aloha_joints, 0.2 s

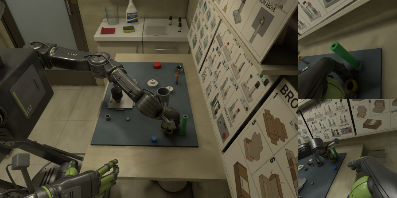R joints 74 98 -67 119 -49 41 -154, 402 -280 180, -1 82 -57, 100 1 -1, 96, tips 15 -12 123, 21 106 124, 4 106 125, -13 107 122, -28 104 102. L joints 91 -11 -97 40 59 -87 92, 637 -27 27, 0 1 -100, -78 -63 0, 27, tips 15 -23 125, 24 -64 126, 6 -64 126, -10 -40 64, -21 -39 57. Torso joints 343. Base. Camera 563 -555 674, -2 74 -67, 100 2 0
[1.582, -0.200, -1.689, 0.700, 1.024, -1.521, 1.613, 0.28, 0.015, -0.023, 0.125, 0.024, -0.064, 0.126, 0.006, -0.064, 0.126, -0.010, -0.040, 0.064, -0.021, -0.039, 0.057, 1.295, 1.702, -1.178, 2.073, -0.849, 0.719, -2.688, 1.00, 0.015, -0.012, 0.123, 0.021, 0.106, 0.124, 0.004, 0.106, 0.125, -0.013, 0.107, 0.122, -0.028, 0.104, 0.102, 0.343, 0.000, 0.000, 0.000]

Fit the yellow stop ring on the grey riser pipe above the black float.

[1.593, -0.173, -1.682, 0.747, 1.023, -1.517, 1.609, 0.12, 0.016, -0.031, 0.123, 0.023, -0.059, 0.125, 0.006, -0.059, 0.124, -0.010, -0.040, 0.061, -0.020, -0.040, 0.054, 1.295, 1.702, -1.178, 2.074, -0.850, 0.719, -2.687, 1.00, 0.015, -0.012, 0.123, 0.021, 0.106, 0.124, 0.004, 0.106, 0.125, -0.013, 0.107, 0.122, -0.028, 0.104, 0.102, 0.343, 0.000, 0.000, 0.000]
